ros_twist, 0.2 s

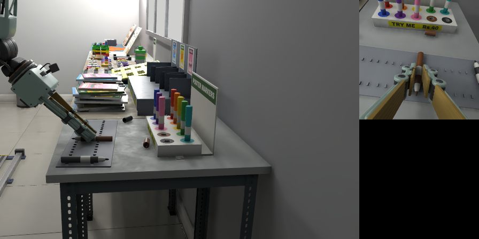R 750 -283 34, 71 -4 -71, -6 -100 0, 16. Base. Camera 823 -1379 388, 18 94 -27, 98 -18 4

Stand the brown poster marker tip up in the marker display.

twist: {linear: {x: 0.011, y: 0.005, z: 0.074}, angular: {x: 0.10, y: 0.14, z: -0.26}}
gripper: {position: 0.000}
cmd_vel: {linear: {x: 0.000, y: 0.000}, angular: {z: 0.00}}
